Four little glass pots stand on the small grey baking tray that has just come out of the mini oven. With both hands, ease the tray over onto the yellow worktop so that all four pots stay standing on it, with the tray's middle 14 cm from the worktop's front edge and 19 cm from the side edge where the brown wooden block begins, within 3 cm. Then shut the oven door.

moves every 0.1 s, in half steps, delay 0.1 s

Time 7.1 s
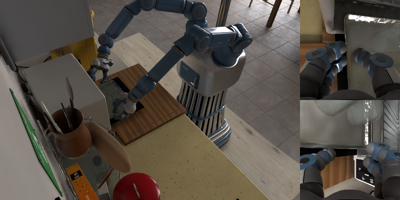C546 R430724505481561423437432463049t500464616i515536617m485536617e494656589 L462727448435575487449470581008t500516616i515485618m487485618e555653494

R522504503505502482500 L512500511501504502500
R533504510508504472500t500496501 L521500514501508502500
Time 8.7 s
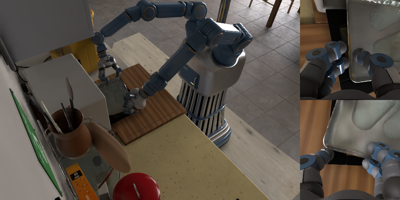C546 R448728513531575442419490443051t500461616i515536617m482534617e496664579 L474727457434575496461471587007t500516616i515485618m483486617e566642488

R518508477496498501500 L494500506m500498501
R516500478493500504500t500497501m504502501 L495494504
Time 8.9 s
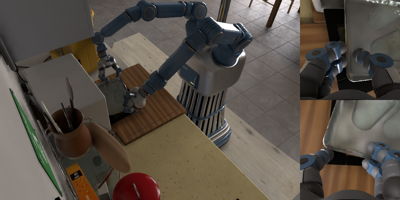C546 R448728513531575442419489443051t500461616i515536617m481534616e496664579 L474726458434575496461471587009t500516616i515485618m484484618e566642489

R517492480492500509500t500498501 L495484504m500501500
R517482480492500509500m507503502 L496478501m501503499
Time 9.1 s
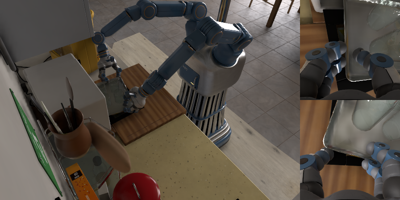C546 R448727513529575441419486443052t500460616i515536617m480534617e497659580 L474725458435575496461471587010t500516616i515485618m483481619e566640490

R513478483494500506500m509504501 L497476503m502507498
R508484493t500503499i500498500m507500501 L497484509m502512496
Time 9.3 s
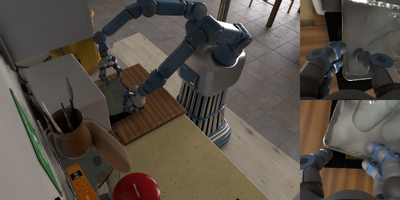C546 R449725511526575439419483443054t500459617i515536617m479535617e498656580 L474723457434575496461471587013t500516616i515485618m483475621e566639490

Rt500507498i500496499m506497499 Lm502514495
Rt500509497i500494499m506494499 Lm502516494
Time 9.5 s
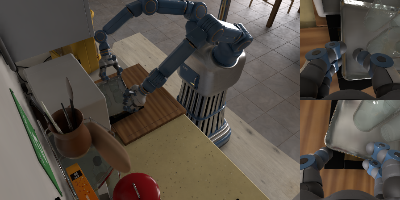C546 R449724511526575439419482444053t500460617i515535617m479535617e498655581 L474722457434575496461471587013t500516616i515485618m484475621e566639491

Rt500502499i500501500m506501500 Lm502517493
Lm501518492
